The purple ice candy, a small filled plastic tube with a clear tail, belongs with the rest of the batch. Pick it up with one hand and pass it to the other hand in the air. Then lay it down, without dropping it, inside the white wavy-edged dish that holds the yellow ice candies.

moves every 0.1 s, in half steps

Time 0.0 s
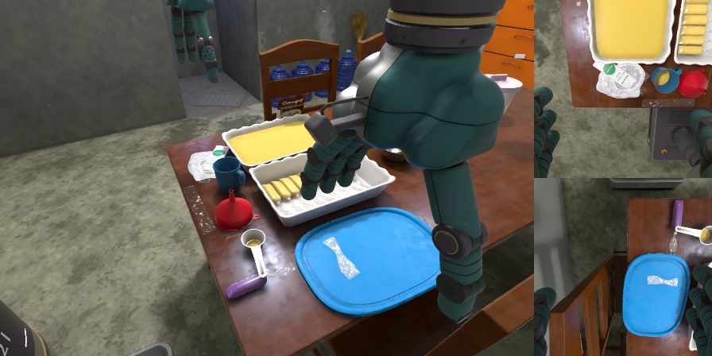C537 R533568318500600500457500590202t500381732i537616735m500616735r463616735e459422256 L446556479500600500542500409202t500620732i537383734m500383734r463383734e380425400

R498498496 L498496496
Ri500504499r500504499
R500496497i500517493r500517493
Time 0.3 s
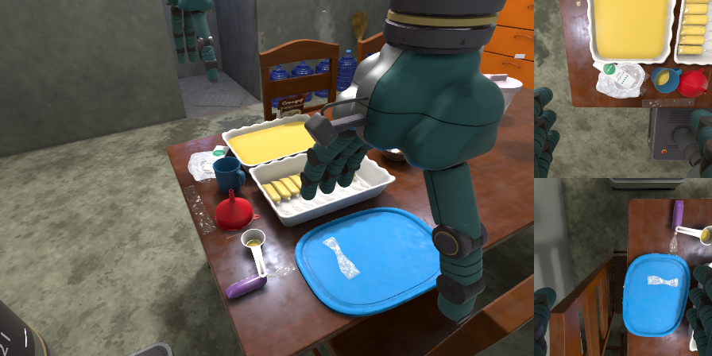C537 R533568318500600500457501590202t500381732i537619734m500616735r463619734e459423256 L446556479500600499542500409202t500620732i537383734m500383734r463383734e380425400

Ri500528487r500528487
Ri500537478r500537478
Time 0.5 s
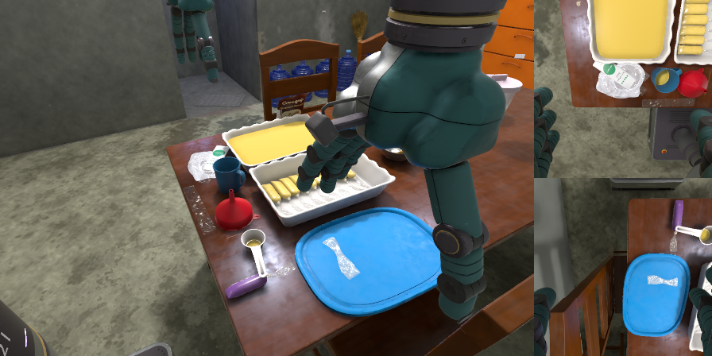C537 R533568318500600500457500590202t500381732i537638726m500616735r463638726e459423256 L446556479500600499542500409202t500620732i537383734m500383734r463383734e380425400

Ri500527482r500527482
Ri500519485r500519485
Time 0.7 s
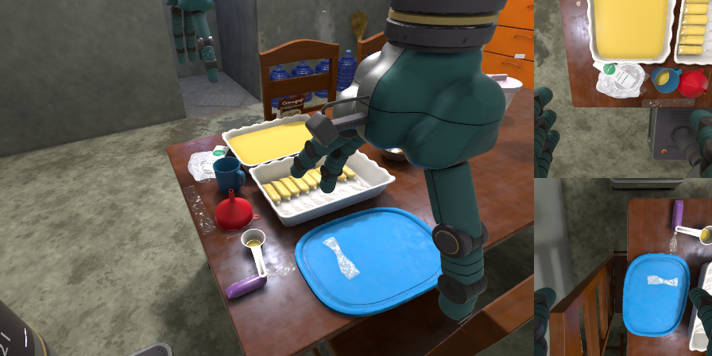C537 R533568318500600500457500590202t500381732i537656713m500616735r463656713e459423256 L446556479500600499542500409202t500620732i537383734m500383734r463383734e380425400

Ri500510491r500510491
Ri500506495r500506495
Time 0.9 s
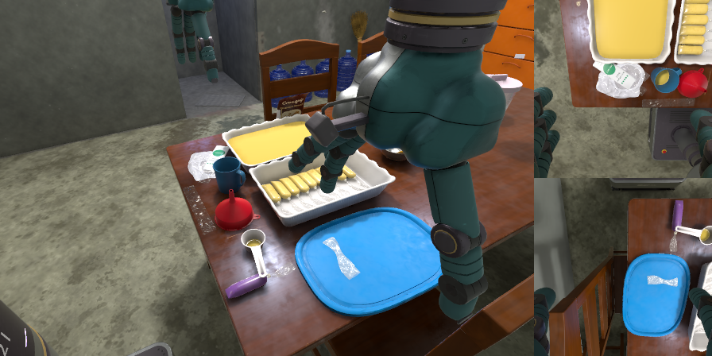C537 R533568318500600500457500590202t500380732i537662708m500616735r463662708e459423256 L446556479500600499542500409202t500620732i537383734m500383734r463383734e380425400

hold
Li500497499r500497499
Li500483493r500483493
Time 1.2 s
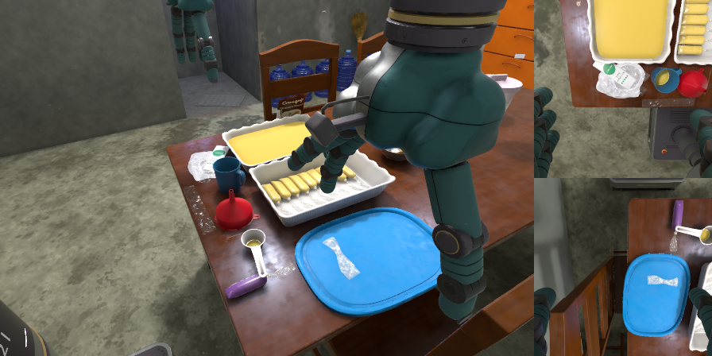C537 R533568318500600500457501590202t500381732i537664706m500616735r463664706e459423256 L446556479500600499542500409202t500620732i537383734m500383734r463383734e380425400

Li500472487r500472487
Li500463478r500463478
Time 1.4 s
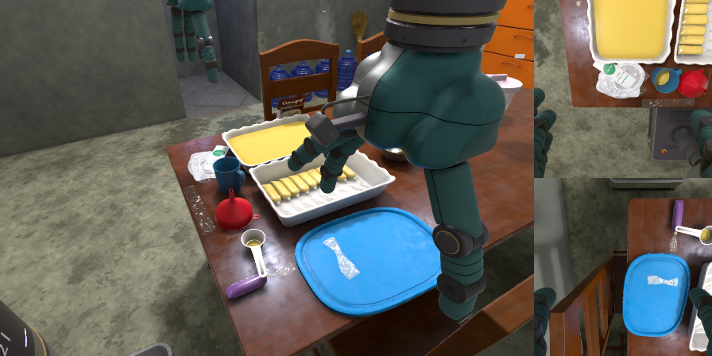C537 R533568318500600500457501590202t500381732i537664706m500616735r463664706e459423256 L446556479500600499542500409202t500620732i537368728m500383734r463368728e380425400

hold
Li500480484r500480484
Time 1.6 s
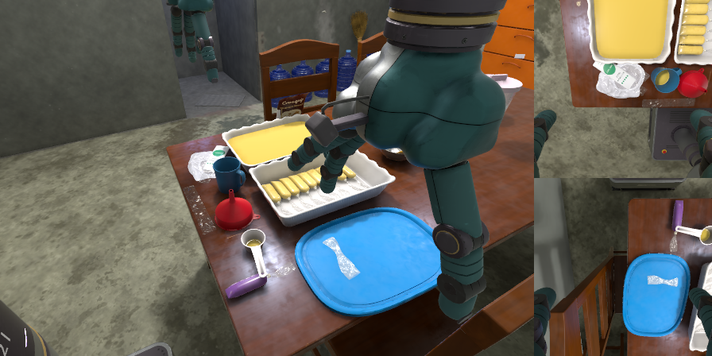C537 R533568318500600500457501590202t500381732i537664706m500616735r463664706e459423256 L446556479500600500542500409202t500620732i537346715m500383734r463346715e380425400

hold
Li500494495r500494495
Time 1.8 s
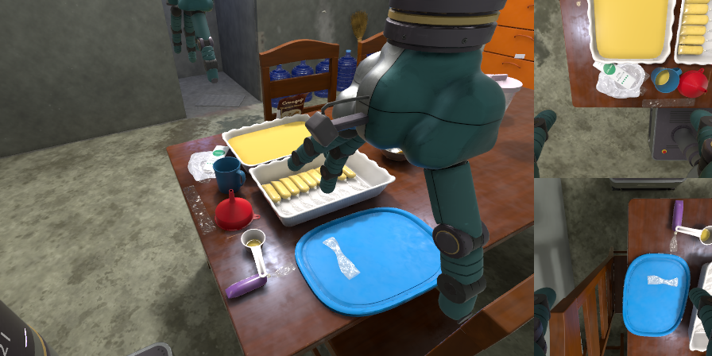C537 R533568318500600500457501590202t500381732i537664706m500616735r463664706e459423256 L446556479500600500542500409202t500620732i537338708m500383734r463338708e380425400

Lt500499500m500501500
R493502499499492499500t500506500m500494500 Lt500494500m500506500
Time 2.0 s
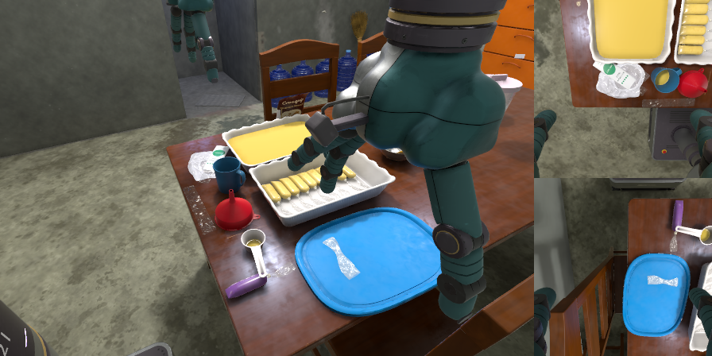C537 R533568318500600500457501590202t500381732i537664706m500616735r463664706e459423256 L446556479500600499542500409202t500619732i537336706m500383734r463336706e380425400

R485510505494480497500t500512500m500489500 Lt500488500m500512500
R476518511487466496500t500511500m500489500 Lt500489500m500512500
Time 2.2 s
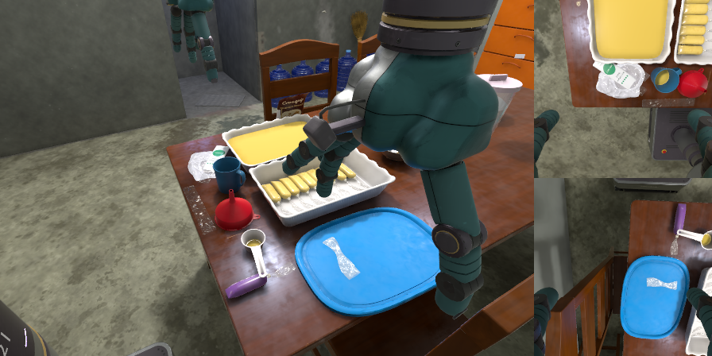C537 R532569319501600498451502587195t500387732i537664706m500610735r463664706e459423257 L446556479500600499542500409196t500613732i537336706m500390735r463336706e380425400

R471524514483454495500t500510499m500489499 L499496499t500490500m500511500
R467528515481450494500t500507499m500489499 Lt500493500m500511500
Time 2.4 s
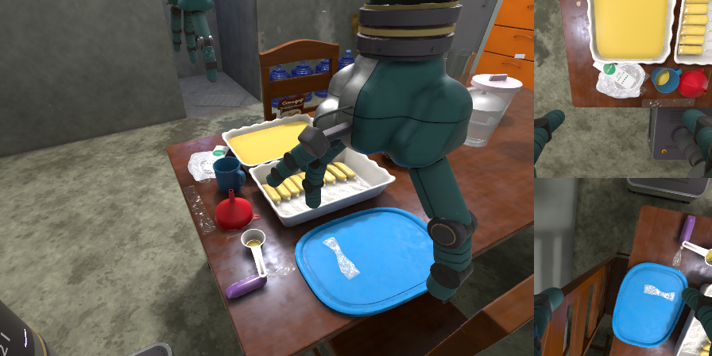C537 R529572320503600492437508577182t500393732i537664706m500603735r463664706e458423261 L446556479500600500542500409181t500607732i537336706m500398735r463336706e380425400

R464530515480450492500t500506500m500489500 Lt500494500m500511500
R465528514483448492500t500506500m500488500 Lt500494500m500511500
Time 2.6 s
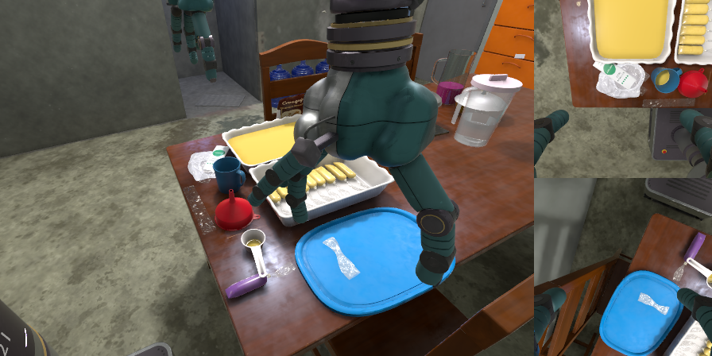C537 R526575322508599486424515563170t500397732i537664706m500595734r463664706e457424266 L446556479500600499542500409170t500603733i537336706m500405735r463336706e380425400

R464526513484448493500t500507500m500487500 Lt500493499m500511500
R465526511484450496500t500508500m500488500 Lt500492499m500511500
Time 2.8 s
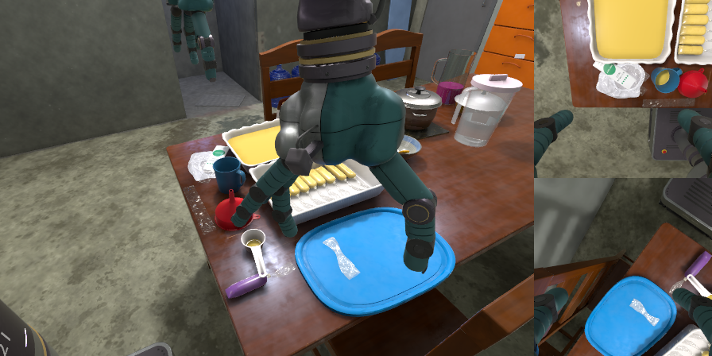C537 R522579323513597482413520545159t500401732i537664706m500588734r463664706e456424269 L446556479500600499542500409160t500599733i537336706m500411735r463336706e380425400

R465526514484450496500t500508500m500488500 Lt500492499m500511500
R466528512484448496500t500509500m500487500 L500496497t500492500m500511500
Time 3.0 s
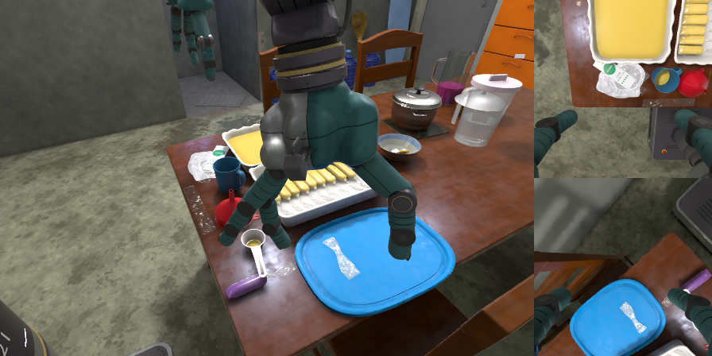C537 R519582325518596479406524526147t500406732i537664706m500581734r463664706e455424273 L446556479500600500542500409148t500594732i537336706m500418735r463336706e380425400

R465528511486448498500t500509500m500488500 Lt500491500m500512500
R466528510484448499500t500510500m500488500 Lt500491500m500512500
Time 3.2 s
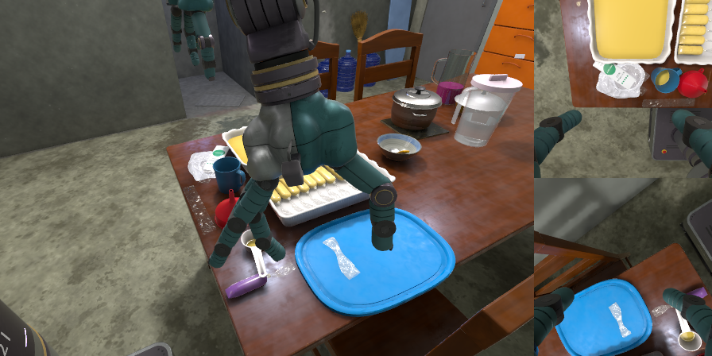C537 R516585326524594477403526505134t500410732i537664706m500573734r463664706e453424276 L446556479500600499542500409137t500590732i537336706m500425735r463336706e380425400

R466526510486450500500t500510500m500495500 Lt500490500m500512500
R466526512489450500500t500510500m500495500e488506533 Lt500490500m500505500
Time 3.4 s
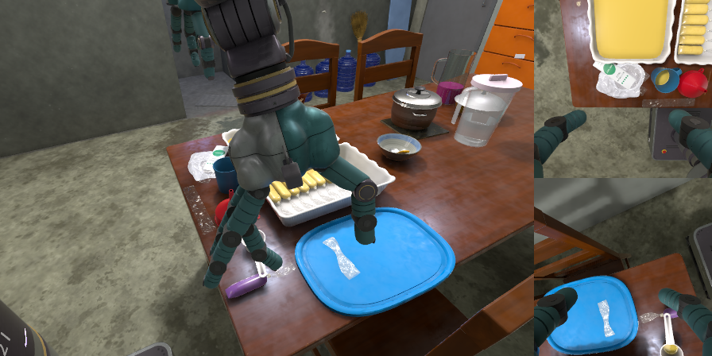C537 R512588328528593476405525484123t500416732i537664706m500567734r463664706e452425280 L446556479500600499542500409124t500584732i537336706m500432735r463336706e380425400

R466526512489448500500t500510500m500496500e488504530 Lt500490500m500505500
R466526510487448502500t500511500 Lt500490500
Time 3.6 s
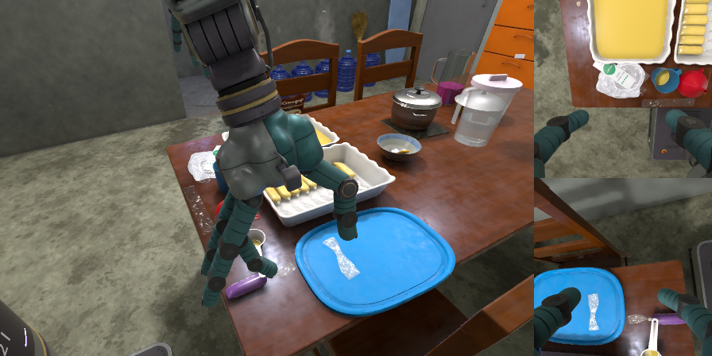C537 R509591329533592478410524464116t500421732i537664706m500565734r463664706e451425283 L446556479500600499542500409116t500579732i537336706m500435735r463336706e380425400

R468526508487448502500t500510500 Lt500490500
R468526508489448503500t500509500 Lt500490500
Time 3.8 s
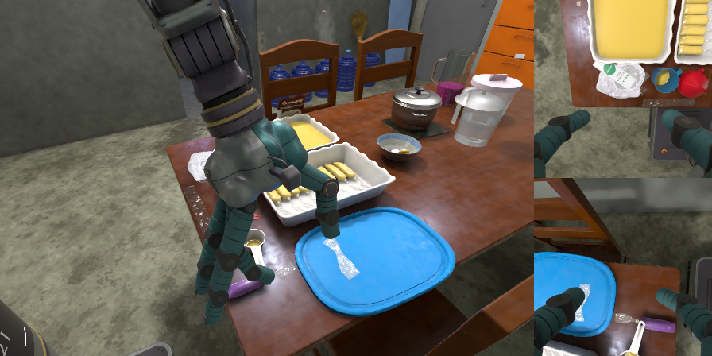C537 R506595331536591480419521445108t500427732i537664706m500564734r463664706e450425285 L446556479500600499542500409109t500573732i537336706m500437735r463336706e380425400

R468524508489448503500t500501500i500499501m500495500r500499501 Lt500499500i500501501m500505500r500501501
R469524510492448503500t500508499i500493506m500483498r500493506 Lt500492500i500506506m500517498r500506506
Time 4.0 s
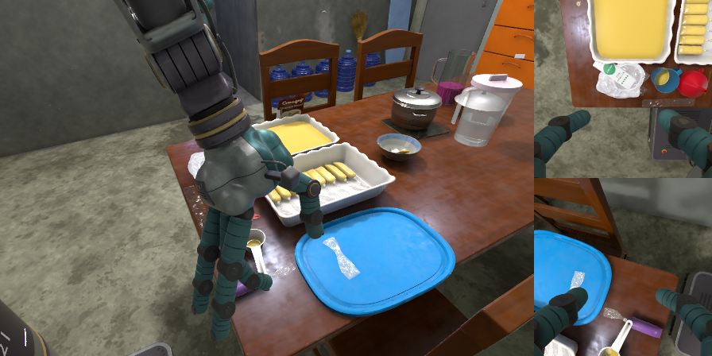C537 R503598332539590483431517429104t500431732i537664707m500563734r463664707e449426287 L446556479500600499542500409103t500569732i537336706m500438735r463336706e380425400

R471524508492448503500t500504500i500501500m500501500r500501500 Lt500496500i500499500m500499500r500499500
R469526507490448505500t500510499i500497502m500492499r500497503 Li500499499m500495500r500499499
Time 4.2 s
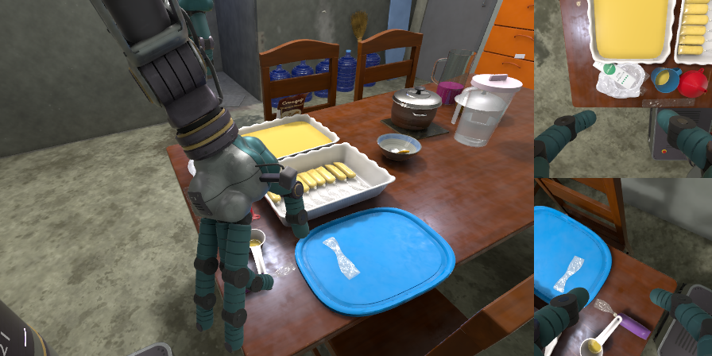C537 R500601334541590488447513416091t500434732i537661710m500554734r463661710e449426288 L446556479500600499542500409092t500566732i537338709m500447734r463338709e380425400

R469526507490448505500t500501500i500504497m500509501r500504497 Lt500499500
R471524508492448506500t500499500 Li500498498r500498498
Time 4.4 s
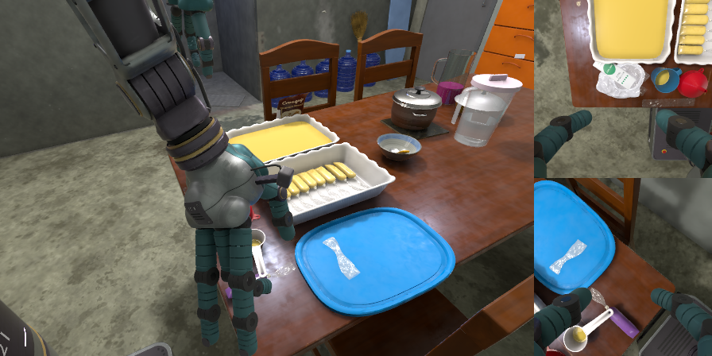C537 R496604335542590492465508407090t500437732i537662709m500555734r463662709e448427289 L446556479500600499542500409099t500566732i537339710m500439734r463339710e380425400

R471524508492448506500r500502498 Li500495495r500495495
R471526508492448506500
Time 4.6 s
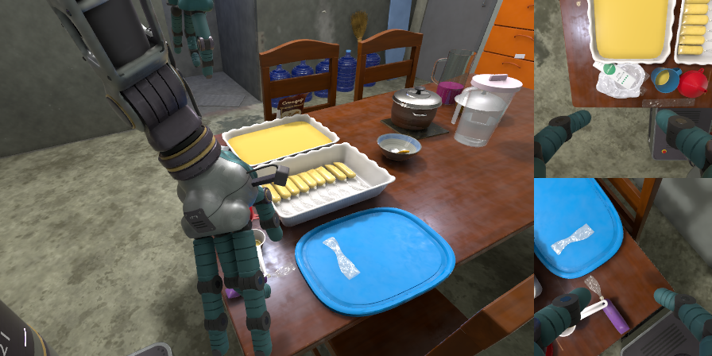C537 R493607336541591497485504401098t500436732i537664707m500561734r463664707e449427290 L446556479500600499542500409100t500566732i537339710m500438734r463339710e380425400

R469528510492448506500 Li500495495r500495495
R468530508493450507500
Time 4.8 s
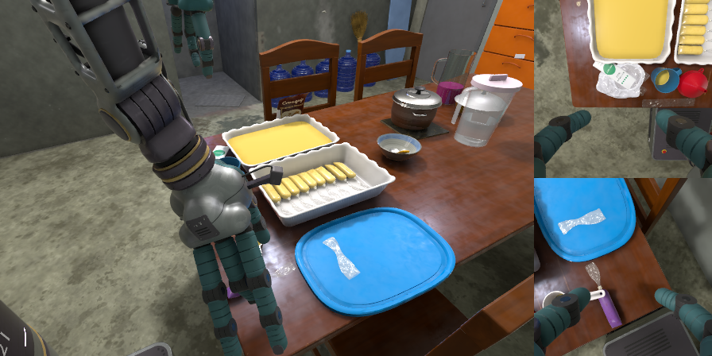C537 R490610338540592502505500400099t500435732i537663708m500562734r463664707e450428291 L446556479500600499542500409100t500566732i537339710m500438734r463339710e380425400

R466532510493450507500 Li500495495r500495495
R458548513493454507500
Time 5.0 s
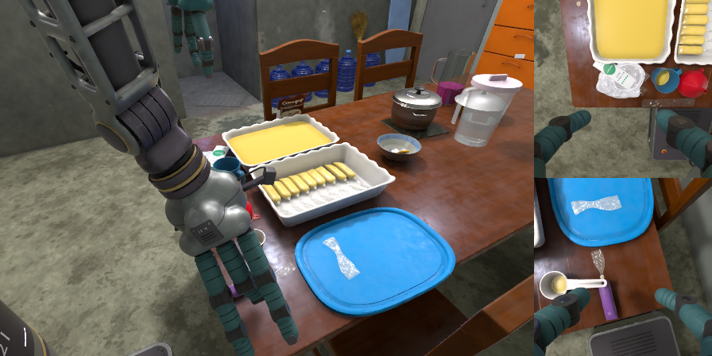C537 R487614339537593506525497403099t500435732i537663708m500562734r463664707e451430291 L446556479500600499542500409100t500566732i537339710m500438734r463339710e380425400

R448568520496464504500
R447574522497480503500
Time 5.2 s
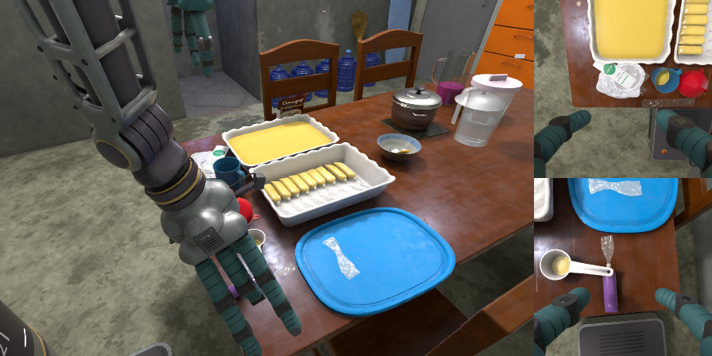C537 R481622341534594509539494408099t500435732i537663708m500562734r463664707e453435296 L446556479500600500542500409100t500566732i537339710m500438734r463339710e380425400

R453566521
R468542514
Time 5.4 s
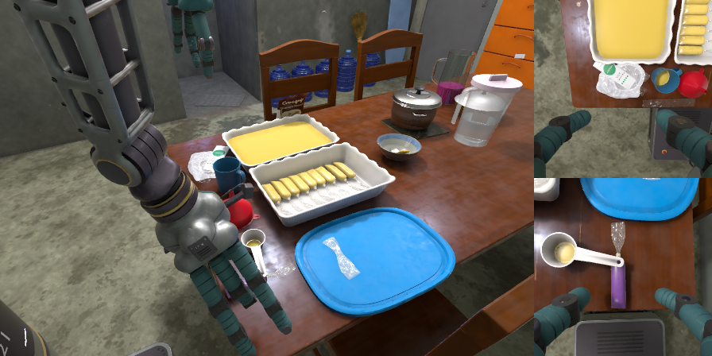C537 R476629344534594509542494409099t500435732i537663708m500562734r463664707e455442302 L446556479500600500542500409100t500566732i537339710m500438734r463339710e380425400

R485516502504500501500
hold
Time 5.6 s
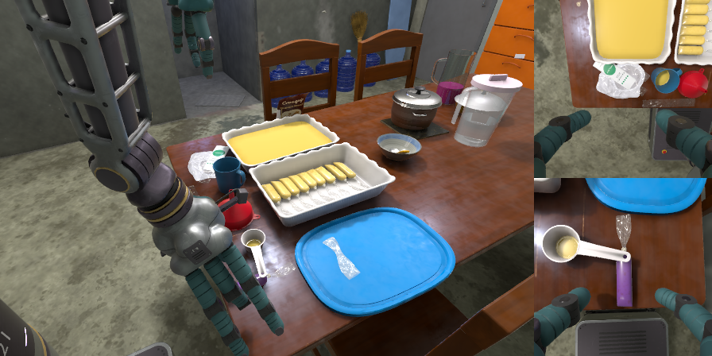C537 R474632345534594509542494409099t500435732i537663708m500562734r463664707e456444303 L446556479500600499542500409100t500566732i537339710m500438734r463339710e380425399

R501496496
hold
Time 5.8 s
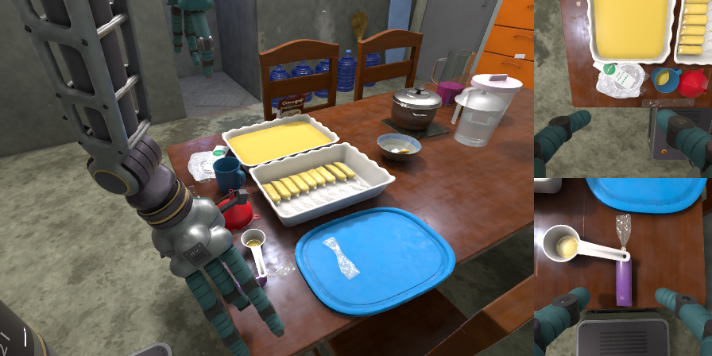C537 R474632345533594510542495409099t500435732i537663708m500562734r463664707e457444302 L446556479500600500542500409100t500566732i537339710m500438734r463339710e380425399

hold
hold
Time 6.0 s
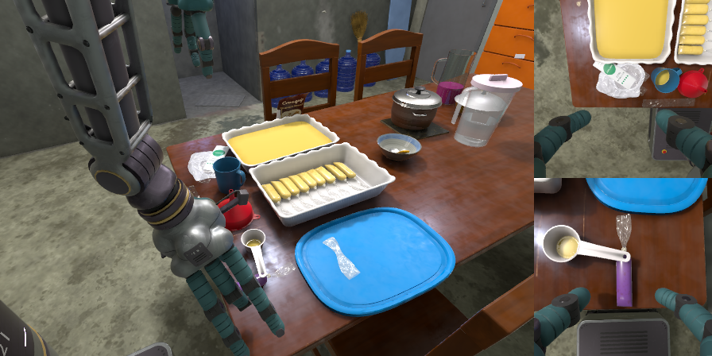C537 R474632345533594510542495409099t500435732i537663708m500562734r463664707e457444302 L446556479500600499542500409100t500566732i537339710m500438734r463339710e380425400

R498494496 L500492494
hold
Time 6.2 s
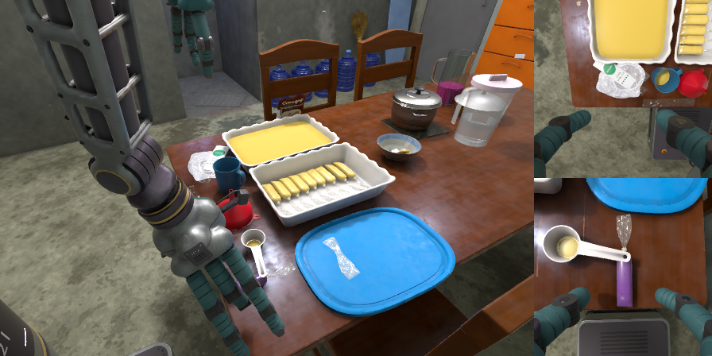C537 R474632345533594510542495409099t500435732i537663708m500562734r463664707e457444302 L446556479500600499542500409100t500566732i537339710m500438734r463339710e380425400

hold
L497496497
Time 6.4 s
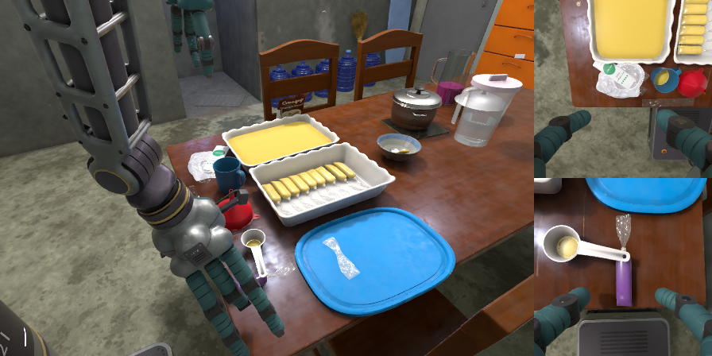C537 R474632345533594510542495409099t500435732i537663708m500562734r463664707e457444302 L446555479500600500542500409100t500566732i537339710m500438734r463339710e380425399

hold
R500502497t500503500m500497500
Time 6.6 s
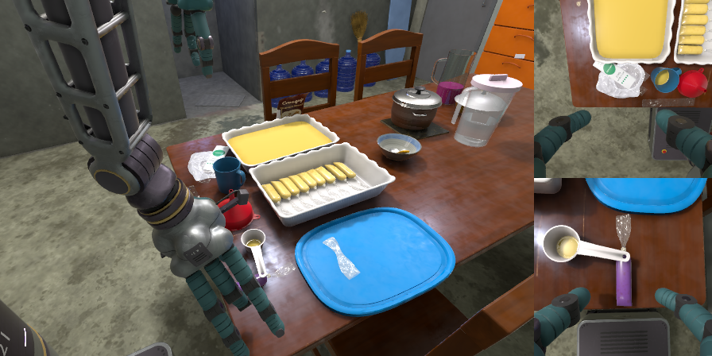C537 R474632345533594510542495409099t500435732i537663708m500562734r463664707e457444302 L446555479500600499542500409100t500566732i537339710m500438734r463339710e380425399

R501516496499498499500t500509500m500491500
R504532493t500512500m500488500
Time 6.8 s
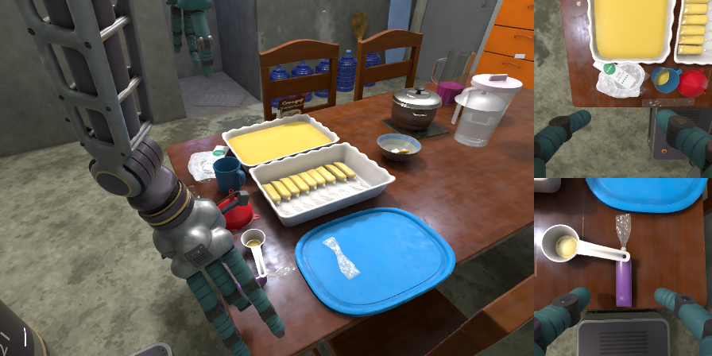C537 R474633345533594510542495410094t500437732i537663708m500559735r463664707e458446303 L446555479500600499542500409100t500566732i537339710m500438734r463339710e380425399

R504538493500498500500t500512500m500488500
R504534496t500512500m500488500
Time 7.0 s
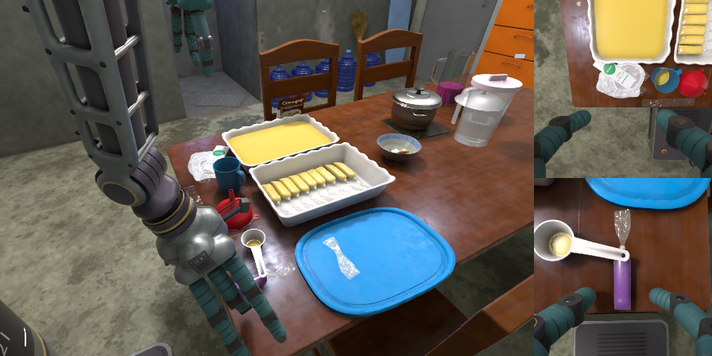C537 R475638344533594510543494410078t500445732i537663708m500552735r463664707e460450304 L446555479500600500542500409100t500566732i537339710m500438734r463339710e380425399

R501522499t500512500m500488500
R497512497t500512500m500488500
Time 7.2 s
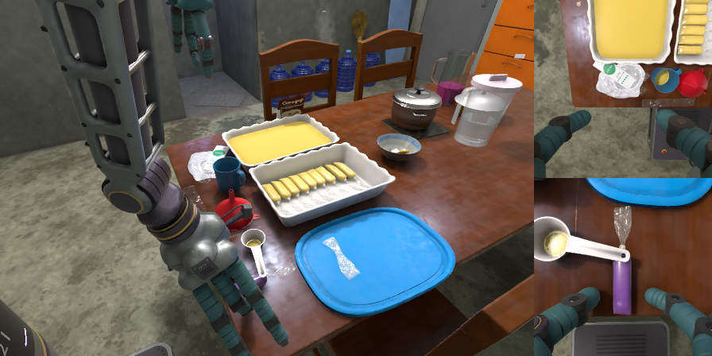C537 R475641344533594510543494410065t500451732i537663708m500544735r463664707e462453305 L446555479500600500542500409100t500566732i537339710m500438734r463339710e380425399

Rt500512500m500488500
Rt500512500m500488500
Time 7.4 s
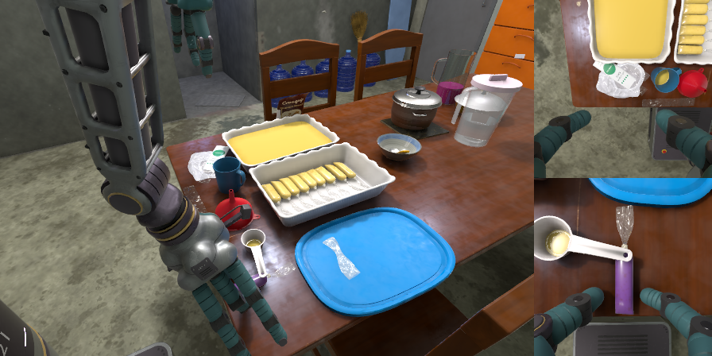C537 R475641345533594511543495410052t500457732i537663708m500537735r463664707e463453305 L446555479500600499542500409100t500566732i537339710m500438734r463339710e380425399

R501502493t500512500m500488500
Rt500512500m500488500
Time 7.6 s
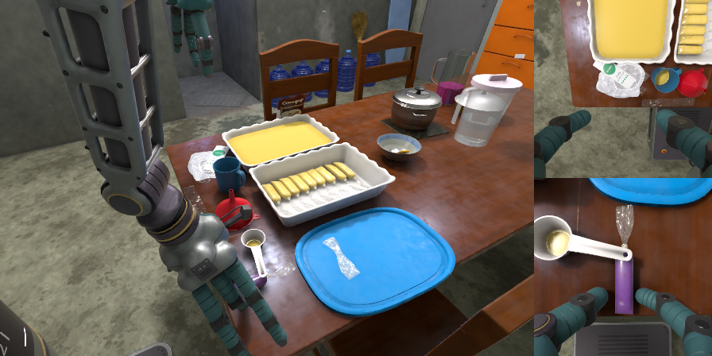C537 R475641345533594511543496410038t500463732i537663708m500530735r463664707e463453304 L446555479500600499542500409100t500566732i537339710m500438734r463339710e380425399

Rt500512500m500488500
Rt500512500m500495500
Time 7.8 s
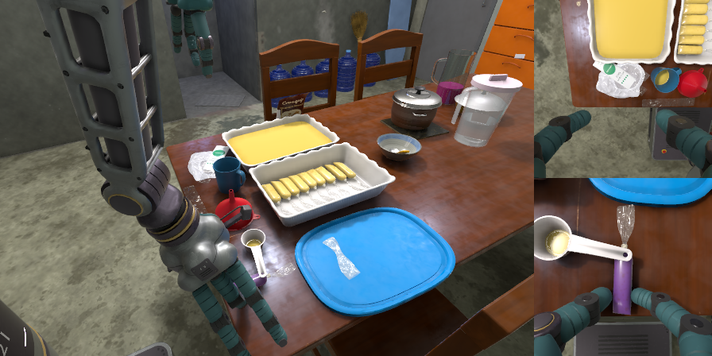C537 R475641344533594511543496410025t500470732i537663708m500523735r463664707e463453304 L446555479500600499542500409100t500566732i537339710m500438734r463339710e380425399

Rt500511500m500494500
Rt500503498i500500499m500492497r500498501
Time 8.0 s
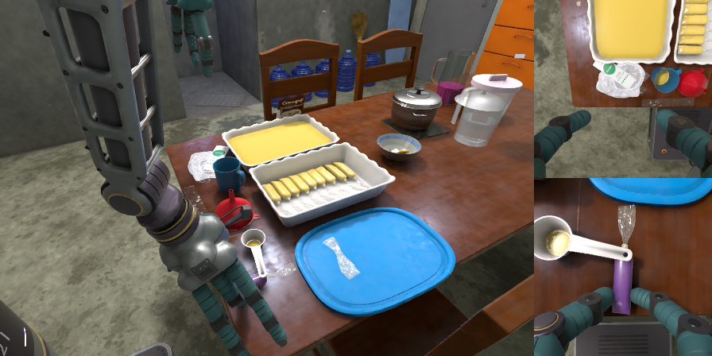C537 R475641345533594511543496410022t500473733i537663708m500524736r463664707e463453304 L446555479500600499542500409100t500566732i537339710m500438734r463339710e380425399

Rt500508496i500496504m500481492r500492507
Rt500514493i500491507m500471487r500490508
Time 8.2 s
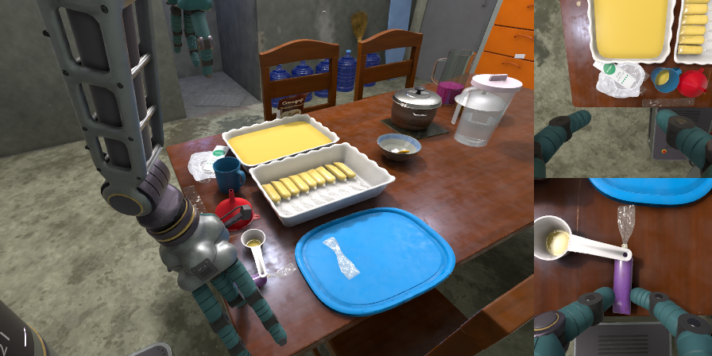C537 R475641344533594511543496410021t500473732i537659711m500522735r463661709e463453304 L446555479500600499542500409100t500566732i537339710m500438734r463339710e380425399

R500500489t500516493i500490508r500490508 L504496493500502500500
R500494470t500517493i500490508m500473488r500490508 L516498480494508497500
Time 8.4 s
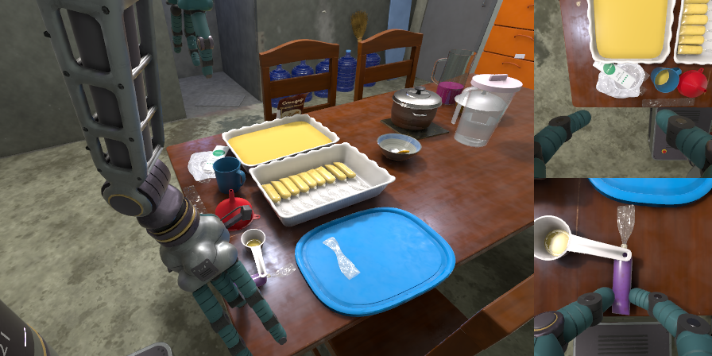C537 R475641344533594511543495410020t500473732i537654715m500521734r463654715e463453304 L447555479500600499542500409100t500566732i537339710m500438734r463339710e380425399

R501482449i500490507r500490507 L533500462490514496500
R502454445i500490507r500489507 L549504445483522495500
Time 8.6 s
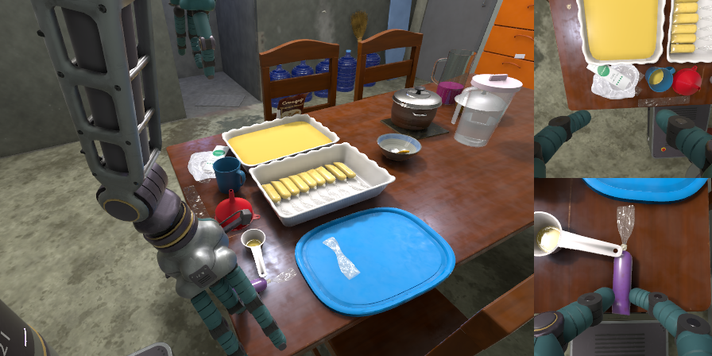C537 R475640339533594511543495410019t500473731i537648720m500521734r463649719e465452301 L450556475501600496537496407100t500566732i537339710m500438734r463339710e381426400

R500428456503502500500t500515495m500475490r500489507 L563506433479528494500
R504412490506508500500t500517494i500492505m500473489r500489506 L566508430477530492500
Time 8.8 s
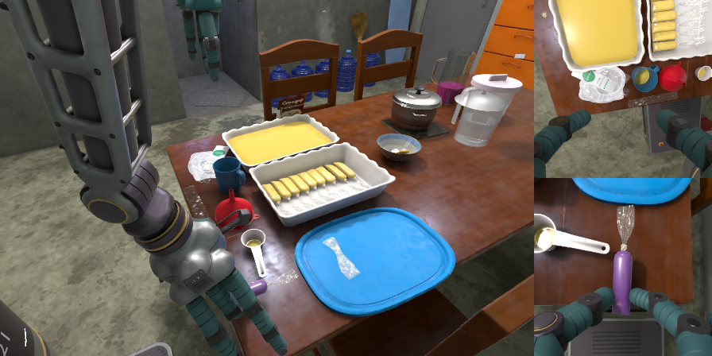C537 R475633334533594512543496410020t500473732i537643724m500521734r463642723e464445294 L457557468502599488527488404100t500566732i537339710m500438734r463339710e384429402

R507414525508514497500i500495503r500489506 L566508430476530491500
R509428558514520494500i500496502m500473488r500489506 L568510430476530491500
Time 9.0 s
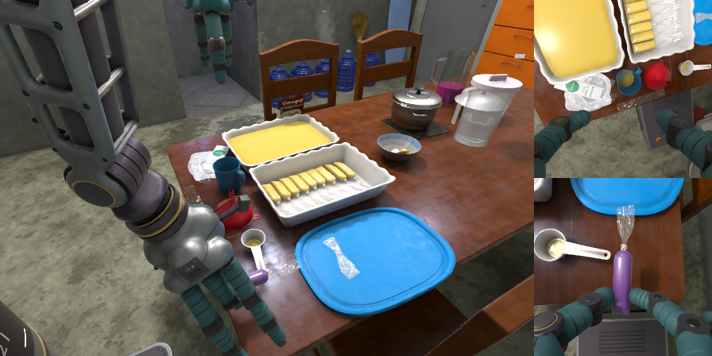C537 R476624337534593514539500408019t500473732i537638726m500521734r463635727e460437290 L464558460503598479515479403100t500566732i537339710m500438734r463339710e387432404

R513444577520526494500i500497502r500489505 L568512430476530491500
R516452586524528492500i500497502 L571512427476530491500
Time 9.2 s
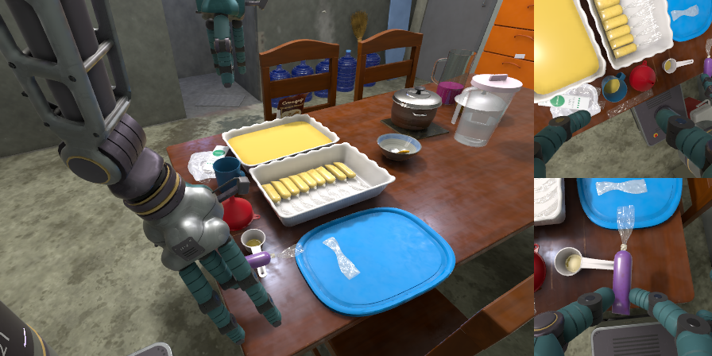C537 R478618345538591517530505405019t500473732i537637727m500521734r463629730e457435290 L471559453503595470503470405100t500566732i537339710m500438734r463339710e392438407

R516454586525528491500 L571510427476528491500
R513452586525528491500i500499500 L570510425476528491500
